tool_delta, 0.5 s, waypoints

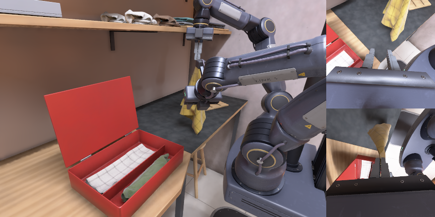R 154 94 839, -4 99 -13, 96 0 -29, 2. L 120 242 627, -8 67 74, 99 0 10, 30. Base. Camera 471, 1 38 93, 100 -2 0

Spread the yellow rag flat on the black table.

R500500500500500500498 L500500500 B500500500
